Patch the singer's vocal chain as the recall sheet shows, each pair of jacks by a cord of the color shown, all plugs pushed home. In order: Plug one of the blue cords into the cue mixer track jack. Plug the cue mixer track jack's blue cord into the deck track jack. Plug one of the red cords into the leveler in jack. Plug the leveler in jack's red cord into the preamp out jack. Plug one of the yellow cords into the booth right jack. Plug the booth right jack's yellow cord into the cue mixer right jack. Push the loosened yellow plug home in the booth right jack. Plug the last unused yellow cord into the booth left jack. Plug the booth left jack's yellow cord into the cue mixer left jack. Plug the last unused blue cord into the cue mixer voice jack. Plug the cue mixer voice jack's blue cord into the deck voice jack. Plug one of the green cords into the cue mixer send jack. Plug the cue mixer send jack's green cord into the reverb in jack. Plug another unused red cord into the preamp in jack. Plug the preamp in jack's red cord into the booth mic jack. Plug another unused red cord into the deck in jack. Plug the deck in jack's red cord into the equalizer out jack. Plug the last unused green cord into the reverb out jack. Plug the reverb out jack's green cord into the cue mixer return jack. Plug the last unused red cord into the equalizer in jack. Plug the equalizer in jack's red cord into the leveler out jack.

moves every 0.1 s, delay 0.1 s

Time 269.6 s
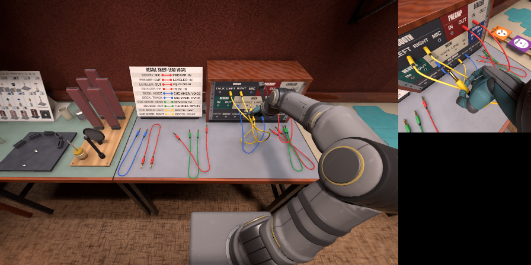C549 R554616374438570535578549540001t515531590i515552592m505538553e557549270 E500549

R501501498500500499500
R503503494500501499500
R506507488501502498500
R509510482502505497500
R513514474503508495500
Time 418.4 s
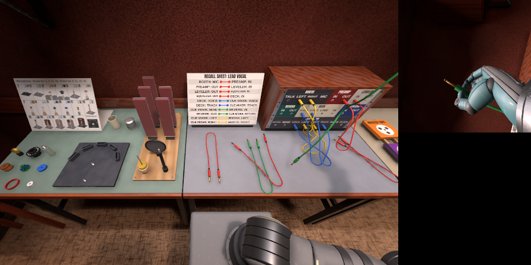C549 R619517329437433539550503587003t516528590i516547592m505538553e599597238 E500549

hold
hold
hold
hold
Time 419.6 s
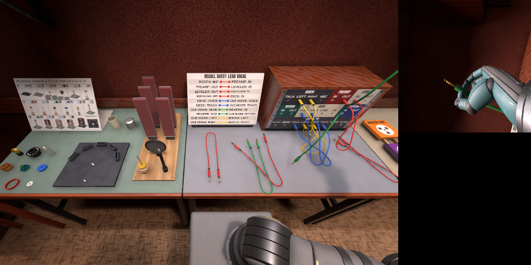C549 R616517329437433539550503587003t516528590i516547592m505538553e599597237 E500549

R467501500
R462501501
R456502501
R447502500
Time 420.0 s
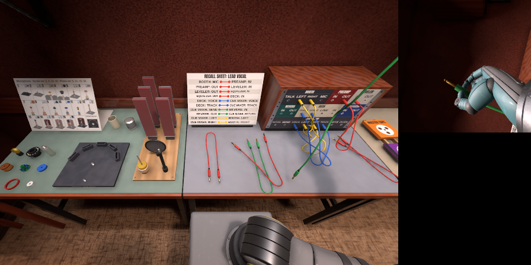C549 R606517329437433539550503586003t516528590i516547592m505538553e598598232 E500549

R440503500
R436504500
R435505500t499504498
R435506500
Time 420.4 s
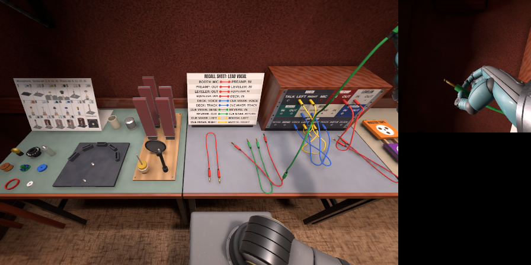C549 R588518329437433539550503586003t516528590i516547592m505538553e596598227 E500549

R436507500t500504498
R440508500
R446509500
R454510500
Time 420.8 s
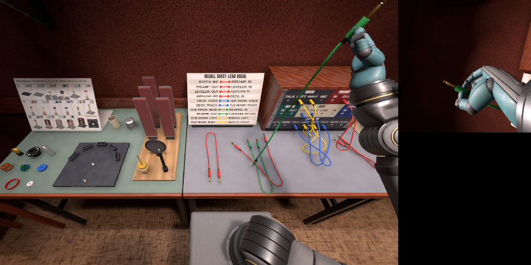C549 R567520329437433539550503586003t514528590i516547592m505538553e594596225 E500549

R461512500
R465513500
R468515500e499495501
R473516501
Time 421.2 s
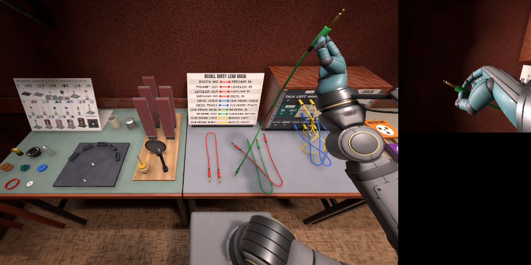C549 R553524328437433539550503586003t515528590i516547592m505538553e593594225 E500549

R479517502
R491517504
R502517508
R514521514500500499500
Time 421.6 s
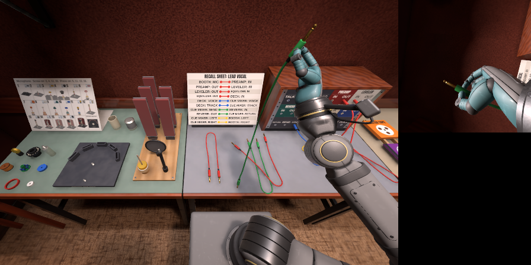C549 R546529328437433539550503586003t515528590i516547592m505538553e594594226 E500549

R522527520499501498500
R529536525498505494500
R532543527496509490500
R534549527494512486500t502505498
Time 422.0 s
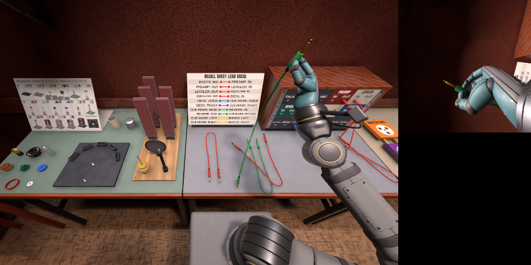C549 R551537333436434540551502586003t515528590i516547592m505538553e597602229 E500549

R534552525492514484500t502506497i501494496
R533554524491516482500t502508497i501493496
R533554522490518480500i501492495
R532554522488520478500t501510496i501491494
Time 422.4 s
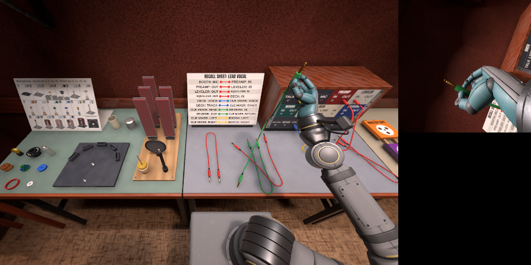C549 R563557343433451556565498576002t515528590i516547591m505538553e596608226 E500549

R532554521487521478500i502490494
R532555521485522477500
R531555521483522477500
R531555521482523477500
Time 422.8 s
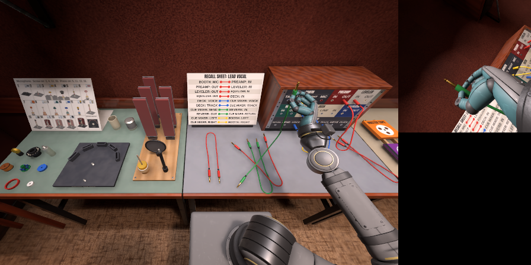C549 R573573349438473574578490562002t515528590i515547591m505538553e594603223 E500549

R530555522480523478500
R531555522479524479500
R530554522478524479500
R531554521477524480500
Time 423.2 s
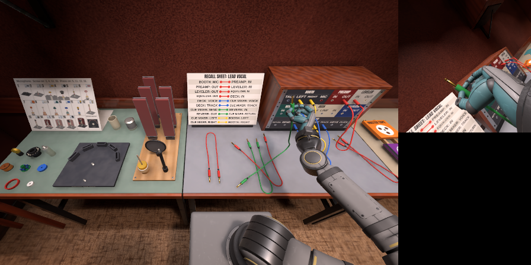C549 R583592357456504590588480544002t515528590i516547591m505538553e591584227 E500549

R530554521476524481500
R531554521476524482500
R530553521476524484500
R530552521476524485500
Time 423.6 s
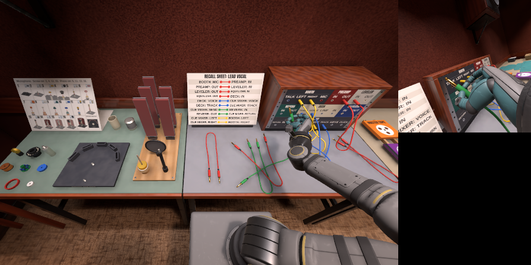C549 R594611363485535593592470526002t515528590i516547591m505538553e586567245 E500549

R530553522475523487500
R529554522476522489500e504518563
R527553521477519491500e507528557
R518540515483514494500
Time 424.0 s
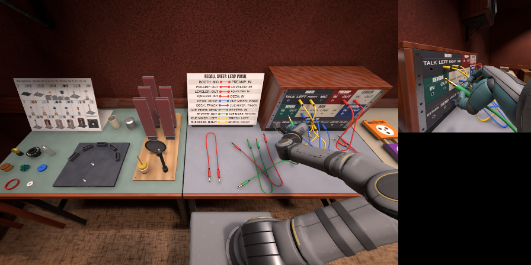C549 R606628370515557580591460512002t515528590i516547591m505538553e584566267 E500549

R509524509
hold
Rt502508496i502492495
Rt501505498i501495497
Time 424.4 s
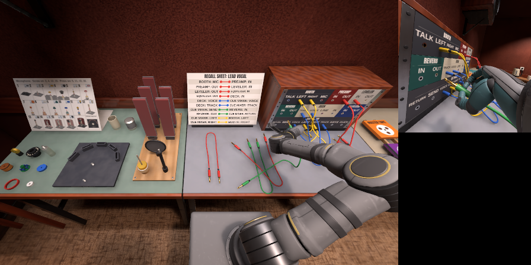C549 R611639373528567569589456507002t515528590i516547591m505538553e586571277 E500549

Rt501504499i500496498
hold
hold
hold
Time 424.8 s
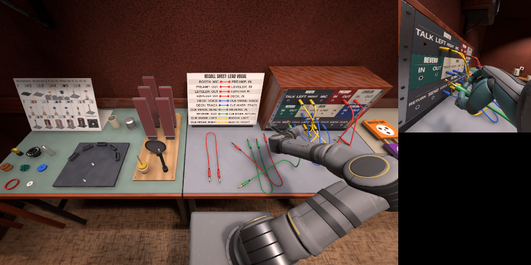C549 R611639373528567569590456507003t515528590i515547592m505538553e586572277 E500549

R510517507494505498500
R519534514488510496500
R526549521484513495500
R527552524485512496500t501505498i501495497e501547542
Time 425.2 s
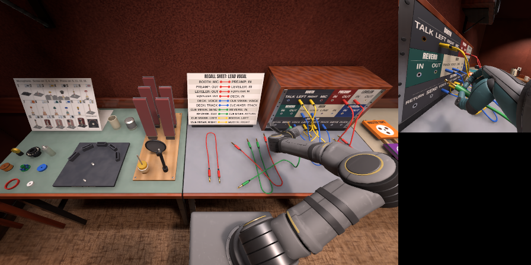C549 R614643375532570564589455505003t515528591i515548592m505538553e586575281 E500549

R524548524489509497500t500506497i501494496
R520540525493506498500t501507497i502493496
R514529524t501508496i502492495
R508518522t501509496i502491495
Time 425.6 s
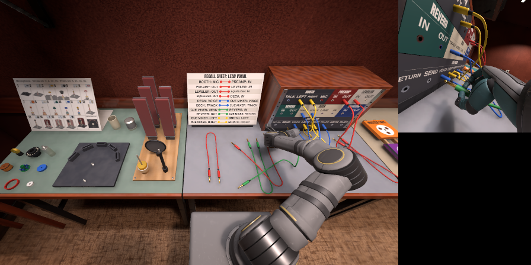C549 R623660383541577549588452501002t515528590i516547592m505538553e585592296 E500549

R504508517t501510495i501490494
R501503512t501508496i500491495
R500500508t501505498i498494496
R500500505t501504498i498495497
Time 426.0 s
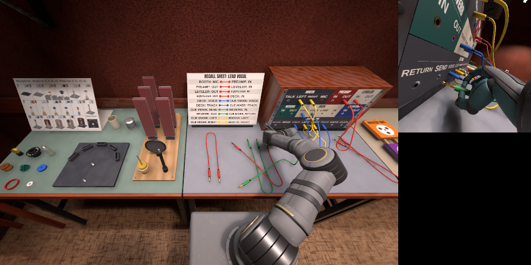C549 R624664388542577548588452501003t515528590i518548592m505538553e584596299 E500549

hold
hold
hold
R500499501
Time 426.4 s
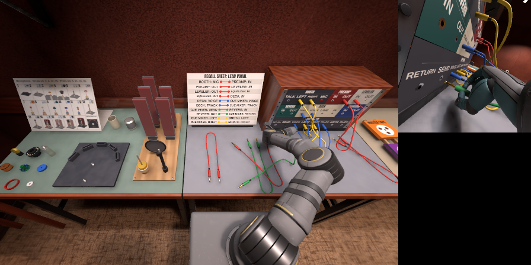C549 R624664389542577548588452501003t516528590i515547592m505538553e583597300 E500549

R500498501500499500500
R500498502
R500497502
R500498504
R500499506
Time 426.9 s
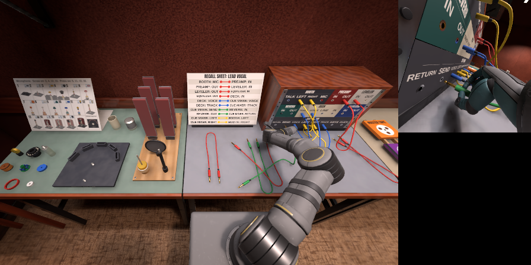C549 R624663390541577548588452502003t516528590i515547592m505538553e583597299 E500549

R500500507
R500500507
R500499506
R500499506
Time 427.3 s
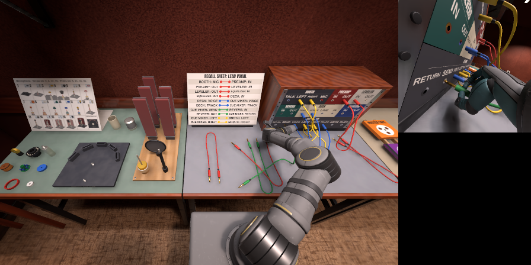C549 R624663392541577548588452502003t516528590i515547592m505538553e582598301 E500549

hold
R500500503501499500500
R500500501503498500500
R500500500505497500500
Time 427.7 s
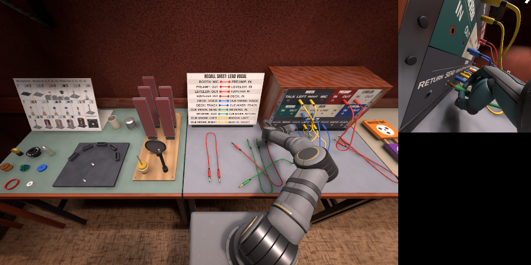C549 R624663393541577549588452502003t515528590i515547592m505538553e582599301 E500549

R500499500507497500500
R500499500508496500500
R500500500507496500500
R500500500506496500500
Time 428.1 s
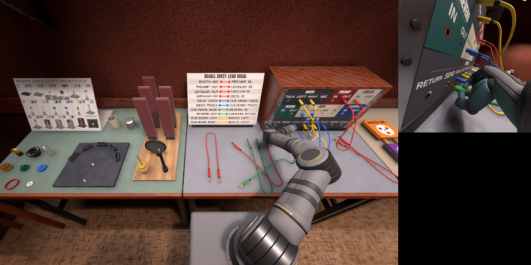C549 R624663394539573556587451502003t515528590i515547592m505538553e583598300 E500549

R500500500504497501500
hold
hold
hold
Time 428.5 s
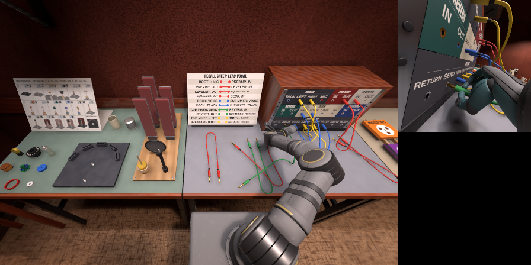C549 R624663394537571560588452503003t516528590i515547592m505538553e584598299 E500549

hold
hold
hold
R501499499
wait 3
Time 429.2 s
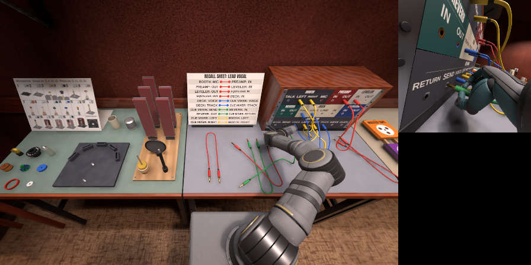C549 R624663393537571560588452503003t515528590i515547592m505538553e584598299 E500549

hold
R500499502
R500499503
R500500506
R500500508
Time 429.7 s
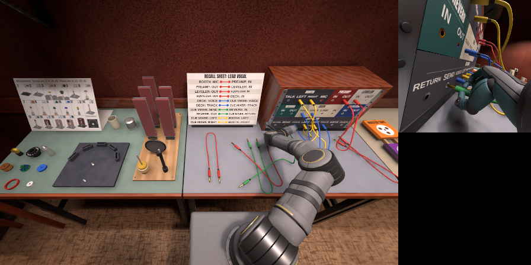C549 R624663394537571560588452503003t515528590i515547592m505538553e584598299 E500549

R500500510t500505498
R499500511t501506498i501494497
R500500510t501508497i501493496
R500500508t502509497
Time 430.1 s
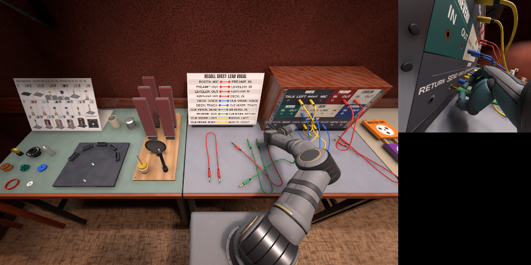C549 R624663396537571560588452502003t514527590i515547591m505538553e583600301 E500549

Rt503510496i502492495
R500500504t503511495i502491494
hold
hold
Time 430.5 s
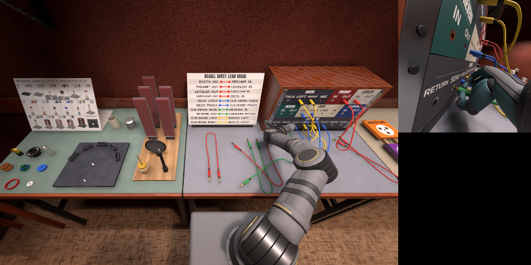C549 R624663398537571560588452502003t514527590i516547591m505538553e582600301 E500549

hold
Rt502505498i501495497
Rt501500500i501500500
R500500501t500499500i500501500
Rt500498500i500502500
